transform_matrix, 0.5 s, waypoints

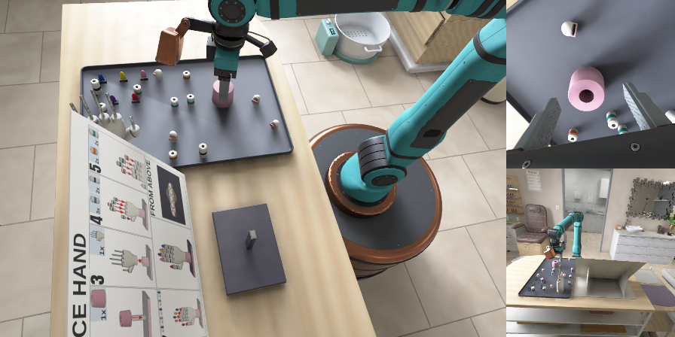R 567 -150 80, 1 0 -100, 33 94 0, 79. Camera 723 382 692, -23 -42 -88, -96 26 12
matrix: -0.944 0.331 0.006 0.567 0.331 0.944 -0.002 -0.150 -0.006 0.000 -1.000 0.080; gripper: 0.079

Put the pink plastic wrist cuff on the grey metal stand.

matrix: -0.947 0.323 0.004 0.568 0.323 0.947 -0.002 -0.158 -0.004 0.000 -1.000 0.045
